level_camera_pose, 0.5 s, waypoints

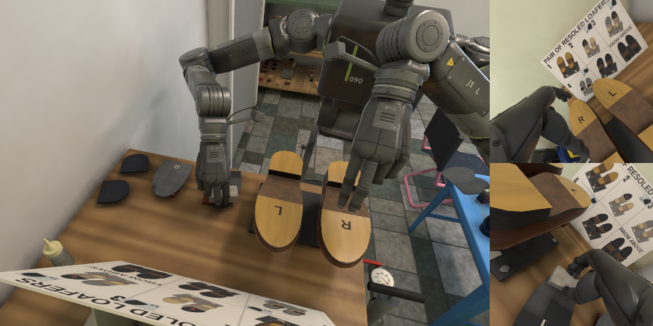R -35 543 446, 0 100 0, 7 0 -100, 18, tips 14 29 125, 24 62 126, 7 61 125, -9 41 65, -21 39 58. L 196 347 328, 0 100 0, 36 0 93, 96, tips 15 12 123, 23 -106 124, 6 -106 125, -10 -40 66, -21 -39 60. Base. Camera 578, 3 70 71, 100 -4 0
R491636362500600500507500400018t500500500i500500500m500500500r500500500l500500500 L549587332500600500536500593096t500500500i500500500m500500500r500500500l500500500 B500500500

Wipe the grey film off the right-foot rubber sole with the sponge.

R489636362500600500507500400003t500504499i500498499m500497499 Ll500500501
